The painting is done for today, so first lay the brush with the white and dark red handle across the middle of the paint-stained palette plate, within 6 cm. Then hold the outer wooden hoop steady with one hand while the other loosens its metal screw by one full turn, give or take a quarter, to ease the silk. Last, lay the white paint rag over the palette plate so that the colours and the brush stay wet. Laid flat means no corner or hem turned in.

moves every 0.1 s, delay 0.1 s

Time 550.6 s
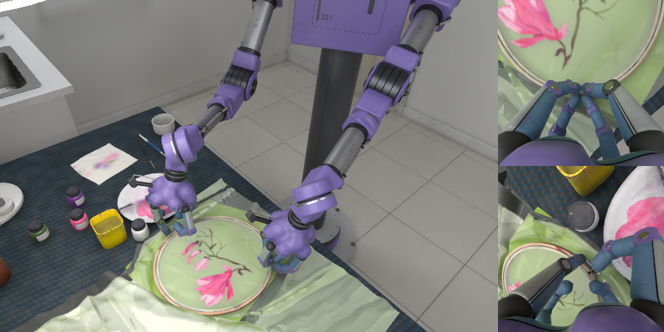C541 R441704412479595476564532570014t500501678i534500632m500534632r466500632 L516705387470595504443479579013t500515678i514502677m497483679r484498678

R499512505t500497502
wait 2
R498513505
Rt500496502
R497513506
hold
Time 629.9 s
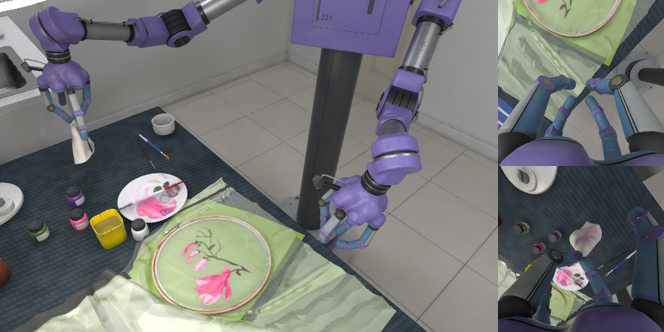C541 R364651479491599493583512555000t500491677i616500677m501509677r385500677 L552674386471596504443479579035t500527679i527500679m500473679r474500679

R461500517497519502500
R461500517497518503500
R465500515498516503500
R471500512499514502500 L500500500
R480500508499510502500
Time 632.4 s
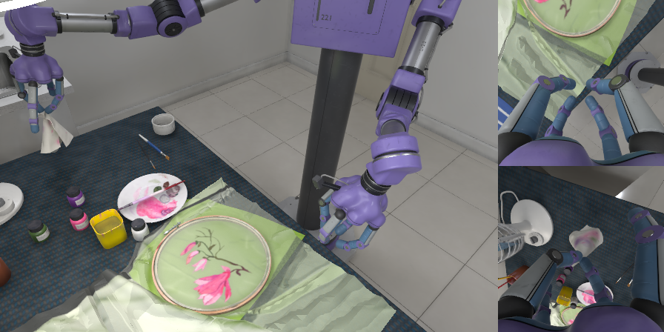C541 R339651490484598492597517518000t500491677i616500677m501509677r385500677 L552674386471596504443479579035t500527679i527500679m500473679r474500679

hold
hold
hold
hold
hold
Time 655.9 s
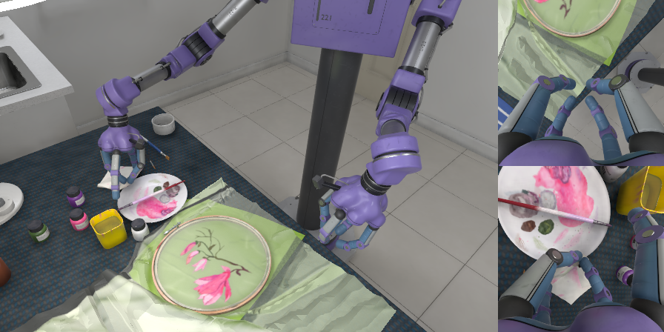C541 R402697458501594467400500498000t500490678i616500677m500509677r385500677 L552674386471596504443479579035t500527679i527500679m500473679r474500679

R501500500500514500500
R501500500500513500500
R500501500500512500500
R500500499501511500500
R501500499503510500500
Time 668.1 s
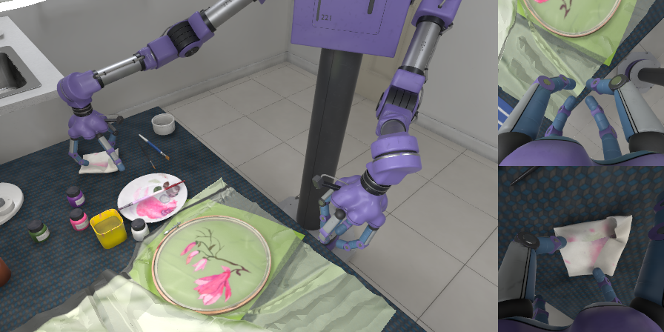C541 R364705499499600500437500422081t500450678i645500658m500550679r355500659 L552674386471596504443479579035t500527679i527500679m500473679r474500679

Rt500497500m500504500
R501502500t500496500
R502502499t500493501m500508501
R502502499t500493501m500508501
R502502499t500491501m500510501
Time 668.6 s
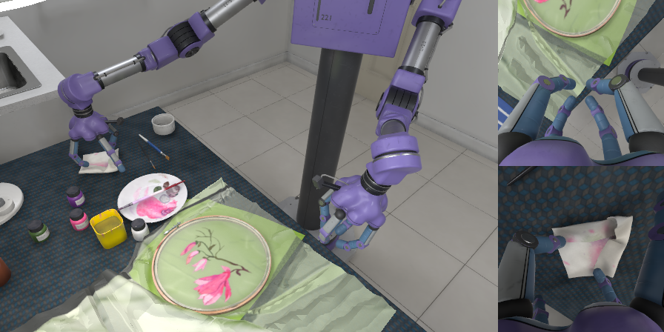C541 R364706499499600500437500423086t500447678i645500658m500552678r355500659 L552674386471596504443479579035t500527679i527500679m500473679r474500679

R502502499t500491501m500509500
R503502499t500489501m500511500
R503502499m500510500
R503502499t500490500m500510500
R502503498t500492500
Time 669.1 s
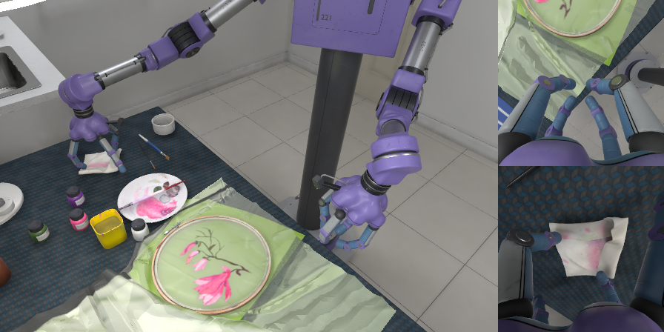C541 R365706498499600500437500423109t500437679i645500658m500565679r355500659 L552674386471596504443479579035t500527679i527500679m500473679r474500679

R502502498t500491500m501508500
R502502499
R503502499m501504500
Rt500499500m500500501r499500499
R502502498t500502500m500496500
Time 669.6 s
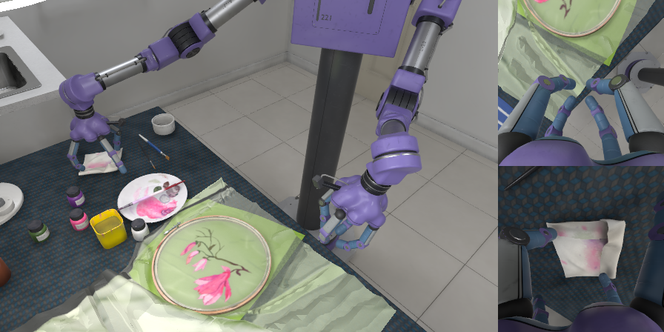C541 R366706497499600500437500423126t500427679i645500658m500572678r355500659 L552674386471596504443479579035t500527679i527500679m500473679r474500679

R503502498m500497500
R503502498t500499500m501501500r498500498
R503502498t500497500m501505500
Rt500494500m501507500
R503502498t500493500m501509500
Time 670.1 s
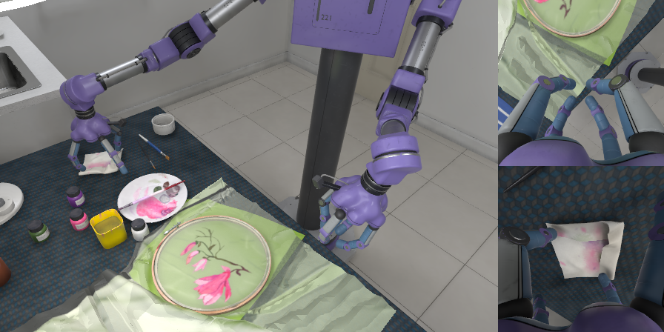C541 R367706497499600500437500423125t500427679i645500658m499571678r356500659 L552674386471596504443479579035t500527679i527500679m500473679r474500679

R503502498t500493500m501508501r497500497
R502502498t500491500m501510501
R502502498t500492500m501511500
R503502498t500491500m501512500
R503502498m501510500
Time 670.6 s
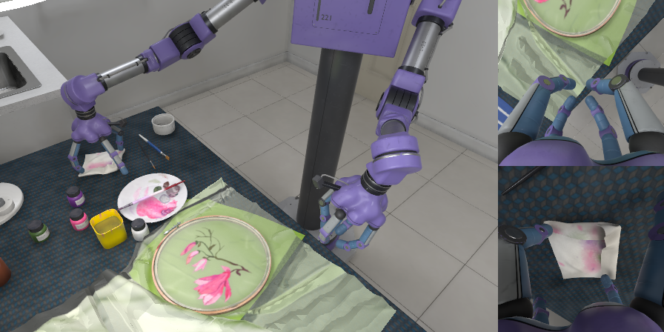C541 R368706496499600500437499423144t500417679i645500658m500581679r356500660 L552674386471596504443479579035t500527679i527500679m500473679r474500679

Rm501507500
hold
Rt500504500r498500498
Rt500511500i498500502m500491500r499500499
Rt500519500i494500505m500479501r502500502
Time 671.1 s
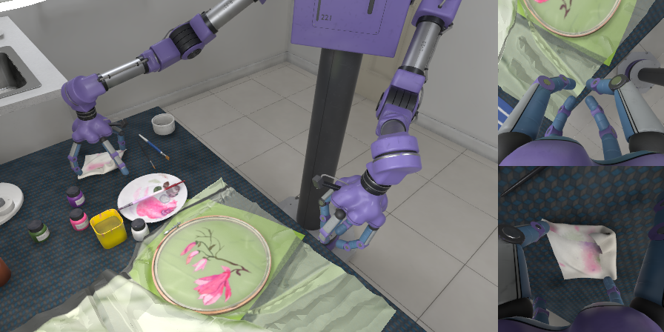C541 R368706495499600500437499423158t500412679i645500658m500589679r357500660 L552674386471596504443479579035t500527679i527500679m500473679r474500679

Rt500525499i492500506m500467499r505500504
Rt500521498i492500506m500469498r508500506
Rt500512499i492500506m500481498r509500506
Rt500510499i492500505m500487498r506500504
Rt500511499i492500505r502500501
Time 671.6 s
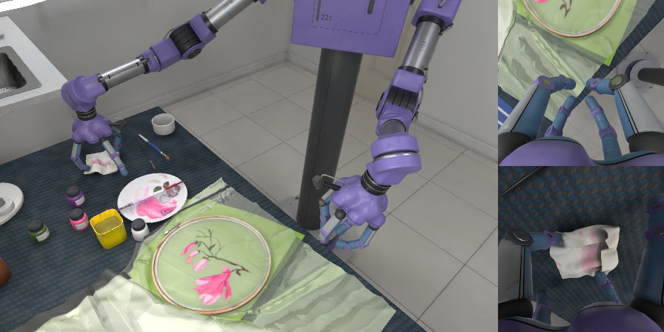C541 R368706495499600500437499423098t500440677i636500665m500558678r368500669 L552674386471596504443479579035t500527679i527500679m500473679r474500679

Rt500508500i492500505m500497500
Rt500505501i494500504r495500497
Rr492500494
Ri500500501m500501501r490500493
Ri503500498m500501501r495500496
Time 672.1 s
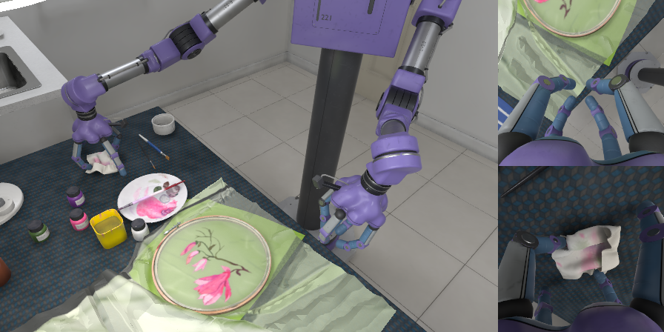C541 R368706495499600500437500423084t500449678i626500672m500553677r373500672 L552674386471596504443479579035t500527679i527500679m500473679r474500679

Rt500492502i507500496m500509502r494500496
Rt500476502i514500491m500523502r489500492
Rt500465501i517500488m500532501r481500485
Rt500467499i513500490m500531500r486500489
Rt500475497m500526498r492500493
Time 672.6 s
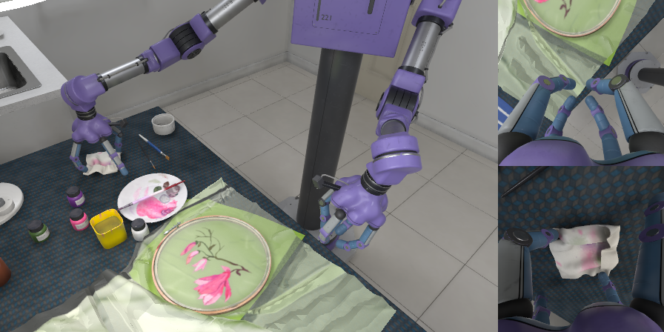C541 R368706495499600500437500423130t500424680i642500661m500574679r359500662 L552674386471596504443479579035t500527679i527500679m500473679r474500679

Rt500485497m499519498
Rt500491498m499513498
Rt500501501m500502500
Rt500507502m500497501
Rt500501502m500500501
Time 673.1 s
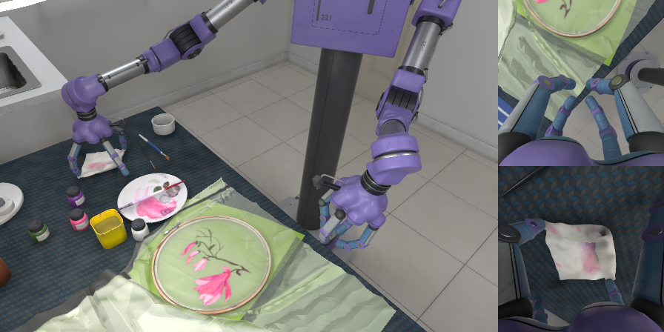C541 R368706495499600500437500423170t500406678i645500659m500595678r354500658 L552674386471596504443479579035t500527679i527500679m500473679r474500679

Rt500492501m500506501
Rt500489500m500507501
Rt500494500m500506501
Rt500499500m500504500
Rt500501500m500502500
Rt500496500m500507499
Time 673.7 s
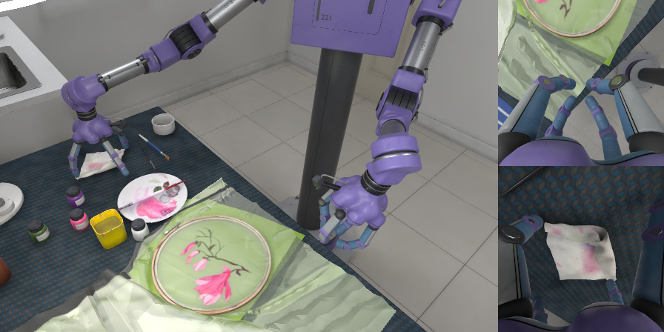C541 R368706495499600500437499423183t500399679i645500659m500602679r354500658 L552674386471596504443479579035t500527679i527500679m500473679r474500679

Rt500494501m500512499
Rt500493500m500512498
Rt500495500m500504500
Rt500495499m500497501
hold
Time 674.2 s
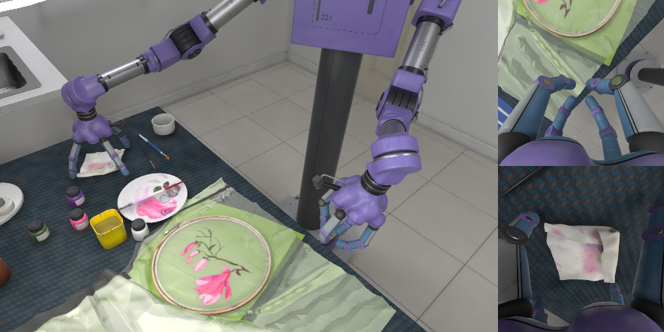C541 R368706495499600500437500423196t500392679i645500659m500614678r354500658 L552674386471596504443479579035t500527679i527500679m500473679r474500679

R500499500t500499500
R500491500t500501500
R500483499m500499500
R502476498
R505473496
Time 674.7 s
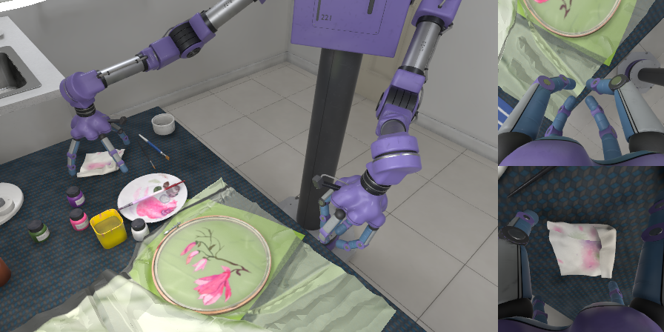C541 R368701495499600500437499423196t500390679i645500659m500610679r354500658 L552674386471596504443479579035t500527679i527500679m500473679r474500679

R504474496
R504480496
R502489498
hold
R500500500
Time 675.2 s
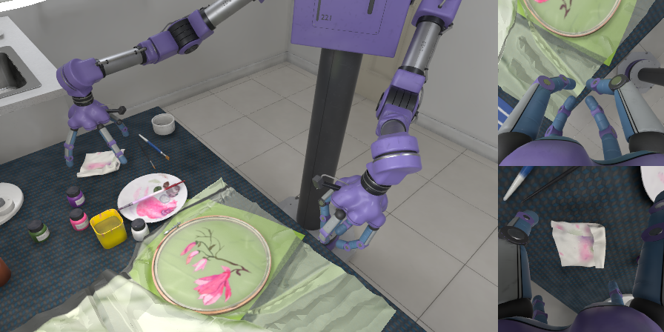C541 R370691493499600500437499423196t500390679i645500659m500610679r354500658 L552674386471596504443479579035t500527679i527500679m500473679r474500679

hold
Rt500506500m500494500
R500500500500498500500t500512500m500488500
R500500500500494500500t500512500m500488500
R500500500500490500500t500509500m500489500
R500500501500487500500t500506500m500489500
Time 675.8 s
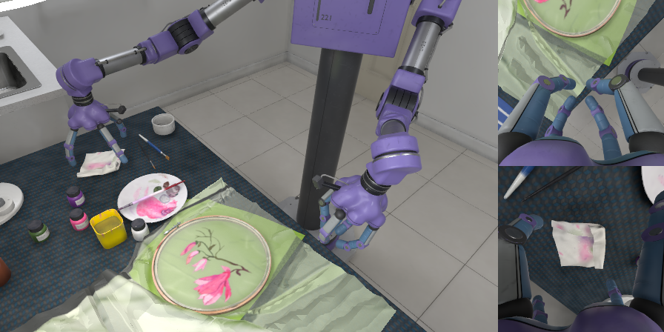C541 R370691493499600500440500420178t500401679i645500659m500599679r354500658 L552674386471596504443479579035t500527679i527500679m500473679r474500679

R500500501500484500500t500505500m500488500
R500500501500482500500t500505500m500489500
R500500500500481500500t500507500m500488500
R500501501500481500500t500508500m500488500
R500501501500481500500t500508500m500488500
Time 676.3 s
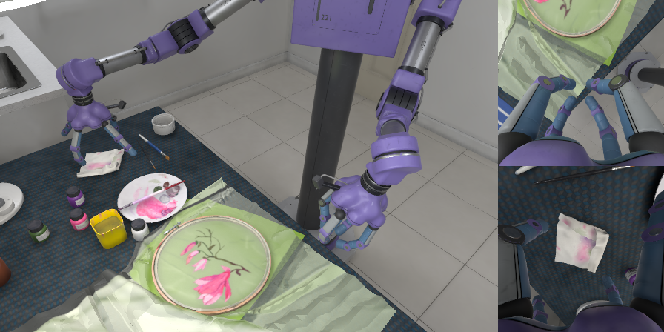C541 R370691494499600500466500406152t500411679i645500659m500582679r354500658 L552674386471596504443479579035t500527679i527500679m500473679r474500679

R500500501501481500500t500508500m500488500
R500500500500481500500t500508500m500488500
R501500500500481500500t500508500m500488500
R501500501500481500500t500508500m500488500
R500500500500481500500t500508500m500488500
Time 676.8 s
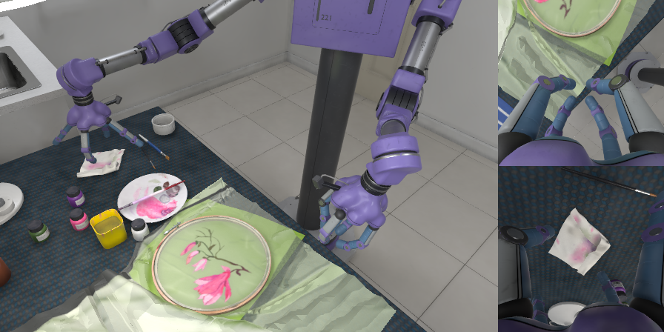C541 R371692494500600500502500400122t500423679i645500659m500565679r354500658 L552674386471596504443479579035t500527679i527500679m500473679r474500679

R500500500500481500500t500511500m500495500
R500500501500482500500t500512500m500495500
R500500501500482500500t500512500m500497500
R500501501500481500500t500512500
R501501500500481500500t500505499i500500499m500491498r501500501
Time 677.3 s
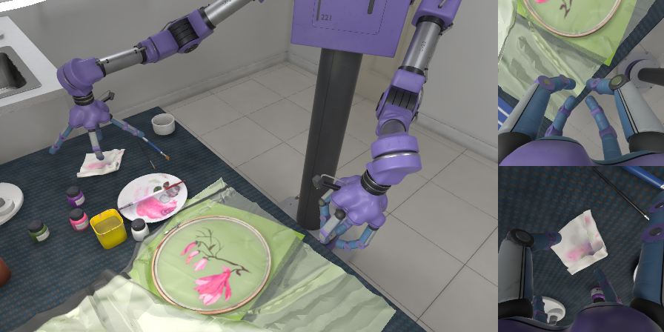C541 R371692494500600500537500407095t500439679i645500659m500554679r354500658 L552674386471596504443479579035t500527679i527500679m500473679r474500679

R501501501500481500500t500504500i501500499m500499500r500500499
R500501501500481500500t500502500i502500498m500501500
R500501501500482500500i503500497r499500499
R500501500500482500500i504500496
R500502501500481500500
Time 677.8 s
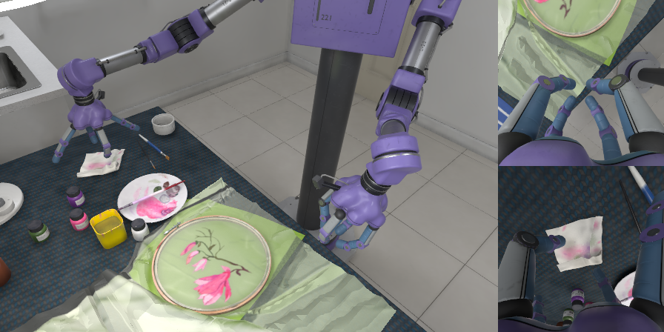C541 R371692495500600500567500426085t500447679i643500660m500551679r354500657 L552674386471596504443479579035t500527679i527500679m500473679r474500679

R500503501500482500500
R500504501500483500500
R500505500500487500500
R500507500500491500500
R500510500
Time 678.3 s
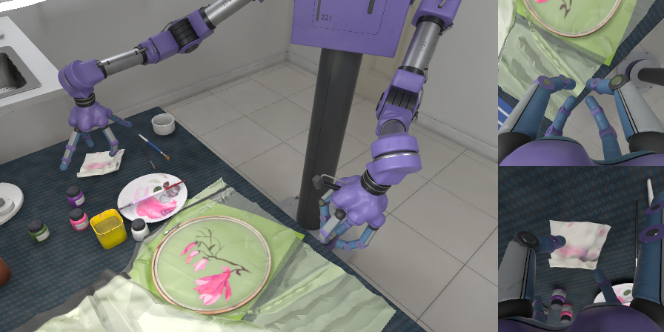C541 R371694495500600500587500450085t500448679i643500661m500552679r354500657 L552674386471596504443479579035t500527679i527500679m500473679r474500679

R500512500
R500513500500500501500
R500512500
R500508500
R500503500
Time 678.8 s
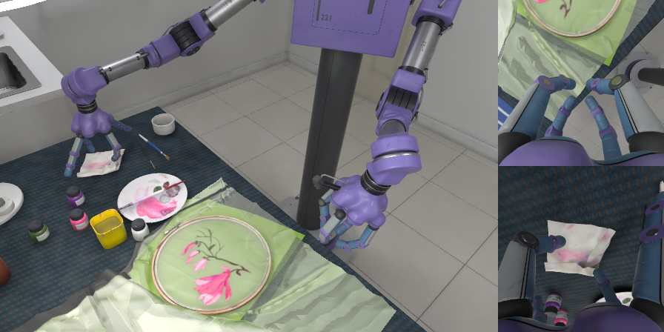C541 R371700495499600500589500454085t500448679i643500661m500552679r354500657 L552674386471596504443479579035t500527679i527500679m500473679r474500679

hold
hold
hold
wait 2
R498500501500503499500t500512500i503500497m500488500
R496499503500507499500
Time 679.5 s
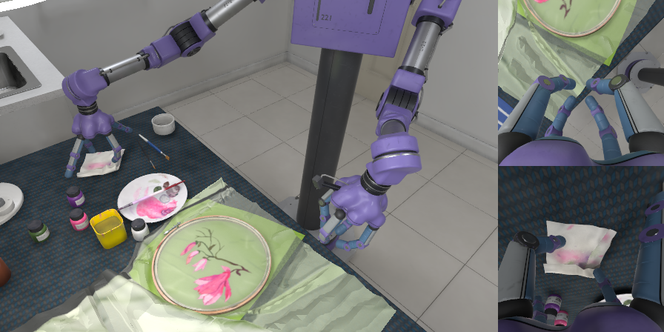C541 R371701495499600500588500453085t500448679i643500661m500552679r354500657 L552674386471596504443479579035t500527679i527500679m500473679r474500679

R494499503499510499500t500512500m500488500
R493499504499511499500t500504499m500495499r501500501
R493499504499512499500t500510496i501500499m500485495r506500505
R493499504499511499500t500503499i504500496m500495499r501500501
R494499503499510499500t500508497i501500499m500489496r505500504
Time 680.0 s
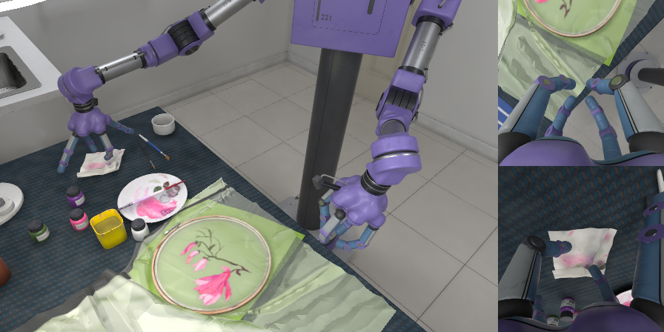C541 R368700497501600498578498437050t500465677i641500662m500534677r356500660 L552674386471596504443479579035t500527679i527500679m500473679r474500679

R495500503500508499500t500498501i505500495m500501501r498500498
R497504502t500497502i505500496m500506502r498500498
R499508501500501500500t500495503
R501509500
R500508500i504500496m500502501r499500499
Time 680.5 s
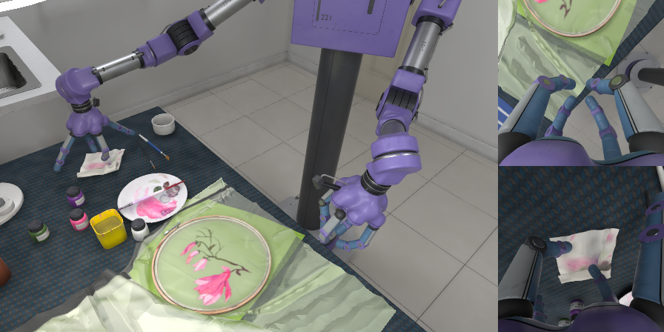C541 R366702498503600498572496430054t500463679i643500661m500537678r355500658 L552674386471596504443479579035t500527679i527500679m500473679r474500679

R500506500
Ri503500497
Ri505500496
hold
Rt500498500i503500497m500501500
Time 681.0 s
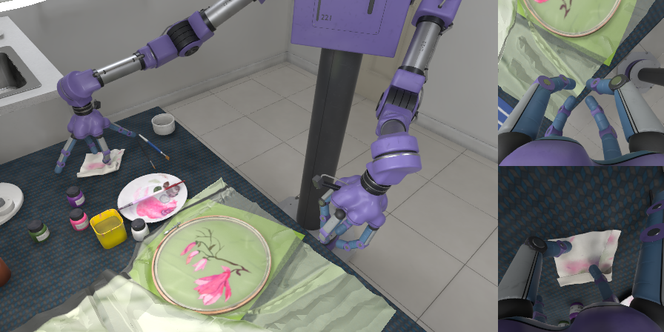C541 R366704498502600498572497430056t500462679i645500659m500538679r354500657 L552674386471596504443479579035t500527679i527500679m500473679r474500679

R500502500
R500504500t500497500m500503500
R501505499
R501503499t500496500m500504500
R502502498
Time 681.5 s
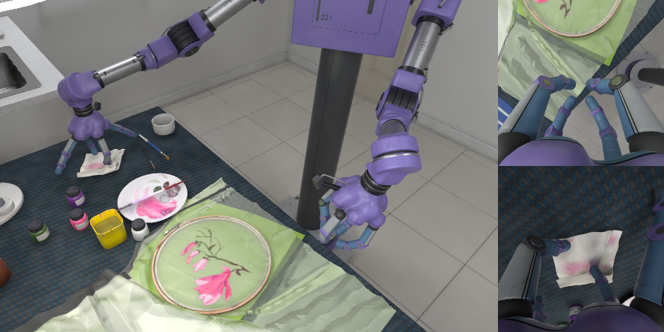C541 R366705498502600498572497430062t500459679i646500657m500540679r354500657 L552674386471596504443479579035t500527679i527500679m500473679r474500679

R502502498t500494500m500505500
R502501498
R502501498t500492500m500506500
R502501498t500493500m500504500
R502501498t500491500m500505500
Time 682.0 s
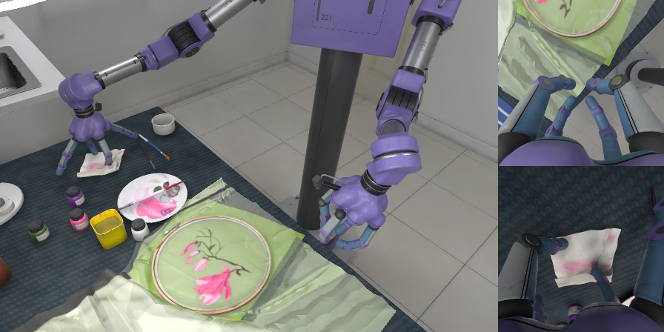C541 R367706497502600498572497430075t500453678i646500657m500547679r354500657 L552674386471596504443479579035t500527679i527500679m500473679r474500679

R502501499t500493501
R502500499t500491501m500505500
R501500499
R501501499t500491500m500505500
R502501498m500504500
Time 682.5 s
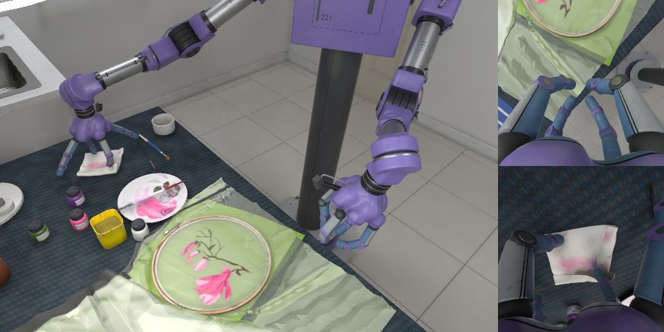C541 R368705496502600498572497430090t500443679i646500657m500553679r354500657 L552674386471596504443479579035t500527679i527500679m500473679r474500679

Rt500492500m500506500
R502501499m500504500
R502501499t500494501m500505500
R502500498
Rt500494501m500505500
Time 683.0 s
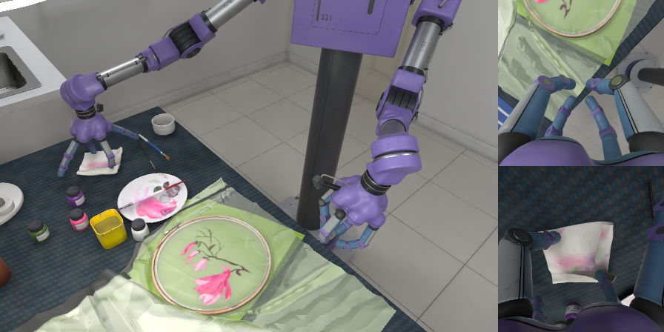C541 R369705495502600498572497431104t500436679i646500657m500559679r354500657 L552674386471596504443479579035t500527679i527500679m500473679r474500679

R501501499
R502501499t500493500m500506500
R502501498
Rt500493500m500506500
R501501499t500495500
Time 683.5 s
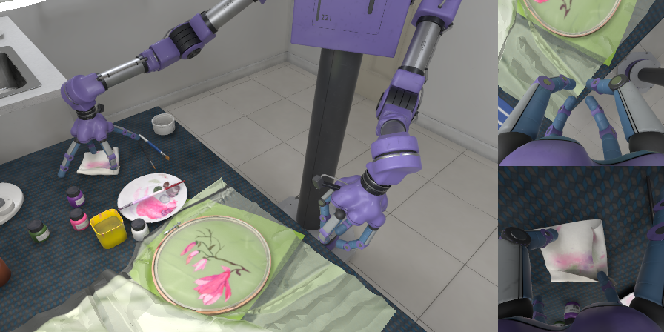C541 R370705494502600498572497430117t500429679i646500657m500566679r354500657 L552674386471596504443479579035t500527679i527500679m500473679r474500679

R502501499t500494500m500505500
R502500499m500504500
R502500499t500494500m500506500
R501500498m500504500
R501500498t500494500m500506500
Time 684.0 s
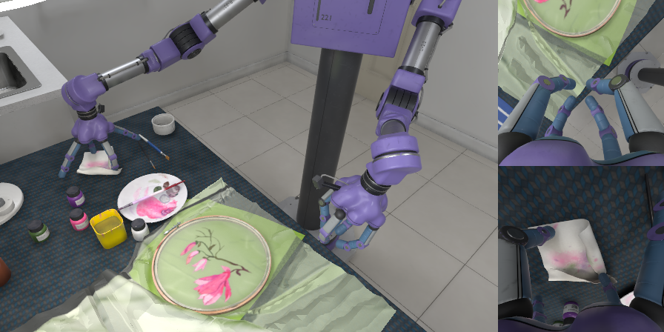C541 R371705494502600498572497430130t500423679i646500657m500572679r354500657 L552674386471596504443479579035t500527679i527500679m500473679r474500679

R501500498m500504500
R502500499t500494499m500506500
R502500499m500505500
R501500499t500495500m500506500
R501500498t500500501m500504500
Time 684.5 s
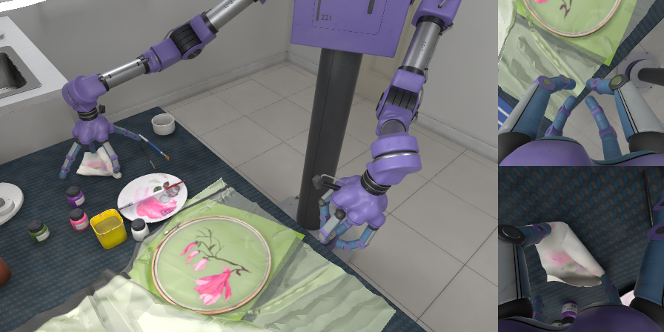C541 R371705493502600498572497430144t500415678i646500657m500579679r354500657 L552674386471596504443479579035t500527679i527500679m500473679r474500679

R502500498t500500501m500505500
R502500498
R502501498t500498500m500505500
hold
R502500498t500496500m500505500
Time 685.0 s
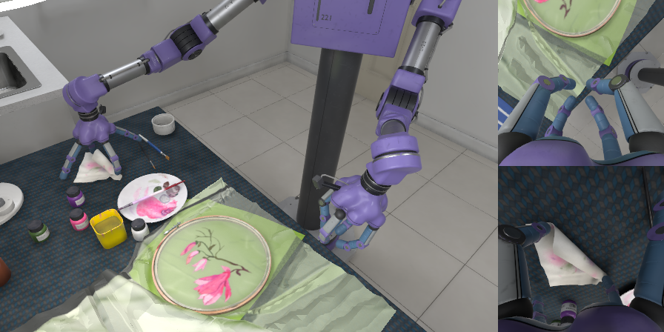C541 R372705492502600498572497430152t500413679i646500657m500585679r354500657 L552674386471596504443479579035t500527679i527500679m500473679r474500679

Rt500496500m500505500
R502500498t500495500m500507500
Rt500494499m500508499
R502501499t500494499
R502500499t500494499m500503500
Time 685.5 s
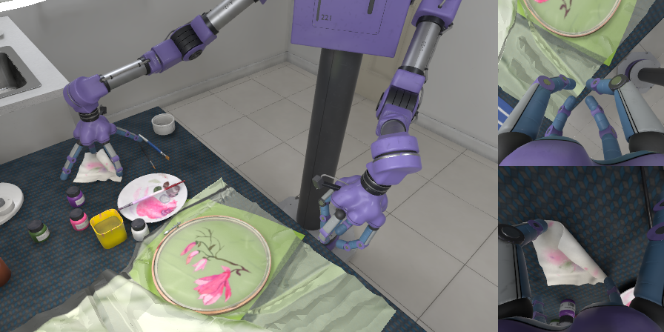C541 R373705491502600498572497430167t500407679i646500657m500593679r354500657 L552674386471596504443479579035t500527679i527500679m500473679r474500679

R502500498t500496500m500503500
R501500498t500497500m500503500
R501500498t500498501m500504500
R501500498t500498501m500504500
R502500498t500497500m500504500
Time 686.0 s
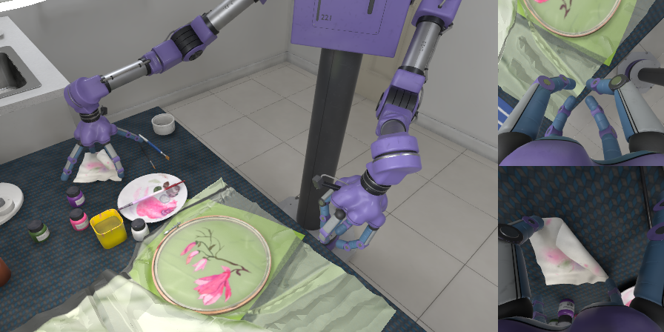C541 R374705490502600498572497430178t500401678i646500657m500598679r354500657 L552674386471596504443479579035t500527679i527500679m500473679r474500679

Rt500496500m500504500
R502500499t500495500m500504500
R501496499t500495500m500504500
R501492500t500496500m500504500
R500484500t500495500m500505500
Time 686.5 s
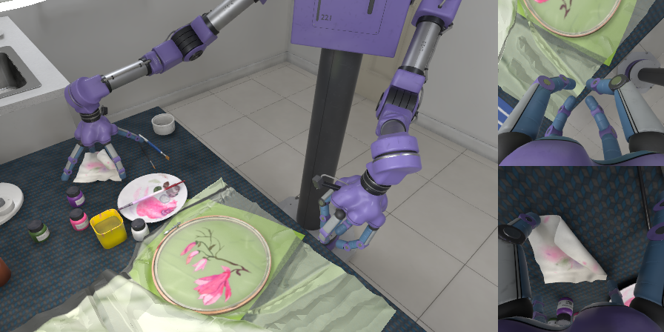C541 R375704490502600498572497430192t500394679i646500657m500605679r354500657 L552674386471596504443479579035t500527679i527500679m500473679r474500679

R500478500t500497500
R499475501
R500478500
R500486500
hold
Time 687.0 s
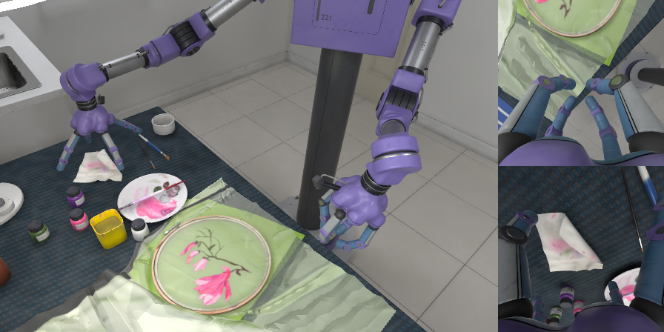C541 R375693490502600498572497430196t500390678i646500657m500609678r354500657 L552674386471596504443479579035t500527679i527500679m500473679r474500679

R500500500
hold
Rt500507500m500493500
R500500500500502500500t500514500m500487500
R499500500500504500500t500513500m500487500
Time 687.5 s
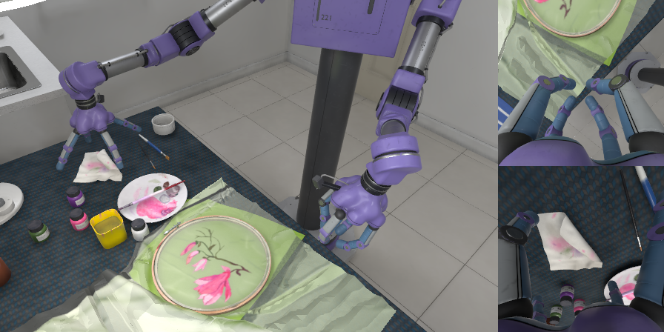C541 R375693490502600498572497430192t500394679i646500657m500605679r354500657 L552674386471596504443479579035t500527679i527500679m500473679r474500679

R498500499500507500500t500509500m500488500
R497501499501509501500t500505500m500488500
R497501499501510501500t500504500m500488500
R498500499501510501500t500505500m500488500
R497500499500511501500t500507500m500488500
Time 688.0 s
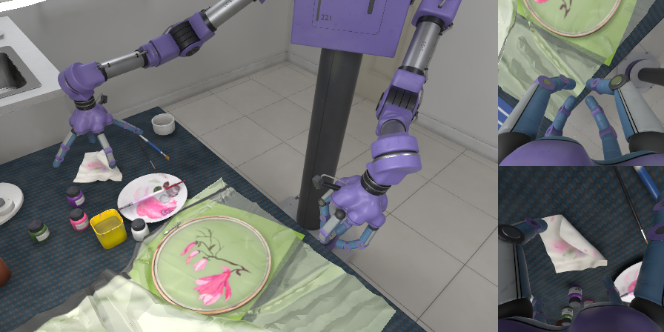C541 R373693489501600498560498420158t500408679i646500657m500585679r354500657 L552674386471596504443479579035t500527679i527500679m500473679r474500679

R497500498500511501500t500509500m500488500
R497500499501510500500t500509500m500488500
R497500499501510500500t500509500m500488500
R497501499501511501500t500508500m500488500
R497501499500511501500t500508500m500488500
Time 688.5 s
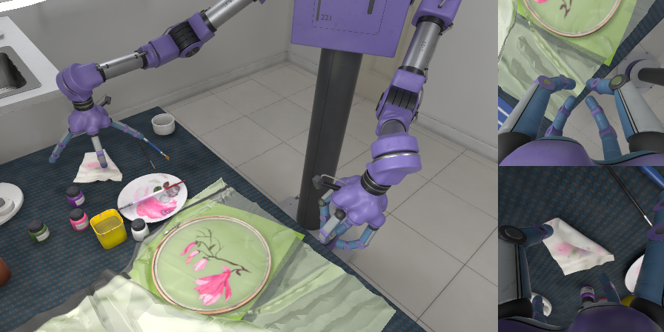C541 R372693489500600499543499410128t500421679i646500657m500568679r354500657 L552674386471596504443479579035t500527679i527500679m500473679r474500679

R497500499500510501500t500508500m500488500
R497500499501510501500t500512500m500488500
R497500498501510501500t500512500m500488500
R498501498501510501500t500512500m500488500
R497500499501511501500t500512500m500488500
